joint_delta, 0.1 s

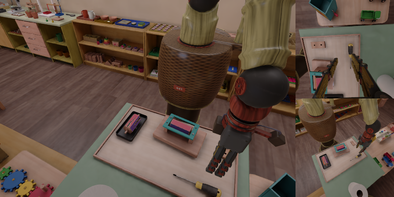R joints -26 12 61 71 -2 36 115, 532 234 849, 1 -3 -100, 100 5 0, 50. Torso joints 263. Camera 853 170 1312, -67 -36 -65, -47 88 0

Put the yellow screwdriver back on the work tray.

R505438495547517521482537
